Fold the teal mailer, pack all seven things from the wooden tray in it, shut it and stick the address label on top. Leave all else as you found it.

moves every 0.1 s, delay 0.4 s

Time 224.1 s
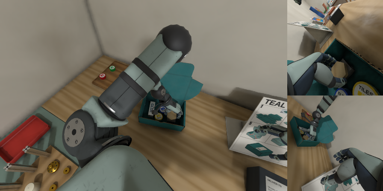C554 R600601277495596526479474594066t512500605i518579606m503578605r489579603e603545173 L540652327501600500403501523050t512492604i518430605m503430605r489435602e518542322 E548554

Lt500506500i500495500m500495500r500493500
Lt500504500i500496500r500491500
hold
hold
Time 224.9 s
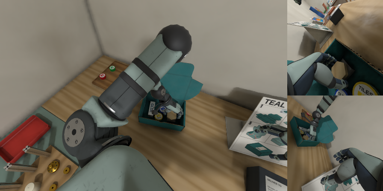C554 R600601277495597526479474594066t512500605i518579606m503578605r489579603e603545173 L540653327501600500403501523061t512497604i518424605m503424605r489424602e518542322 E548554

L497455501
L489453503500498500500
L480463507499495500500
L467476515499491500500
L457487521500488500500e474489513
L452492523500487500500e472493517
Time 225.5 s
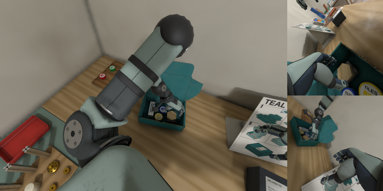C554 R600602277495597526479474594066t512500605i518579606m503578605r489579603e603545173 L539640328501600500403501523061t512497604i517424605m503424605r489424602e513530316 E548554

L451491523500487500500e469493517
L452491522500487500500e467494515
L452491522500487500500e467495512
L451491522500487500500
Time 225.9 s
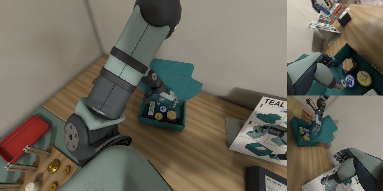C554 R600602277495597526479474594066t512500605i518579606m503578605r489579603e603545173 L524631335501600500400501508061t512497604i517424605m503424605r489424602e501523320 E548554

L452491523500488501500
L453493524500488501500
L454495524500487500500t500498500i500502500m500502500r500501500
L455497526500486500500t500496500m500501500r500502500
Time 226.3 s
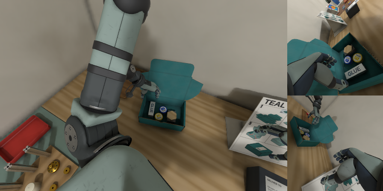C554 R600601277495597526479474594066t512500605i518579606m503578605r489579603e603545173 L500626346501600500401501485061t512497604i517424605m503424605r489424602e485520326 E548554

L456500528500487500500t500499500m500501500r500501500
L458503530500487500500r500501500
L459505532500487501500
L460508534501487501500
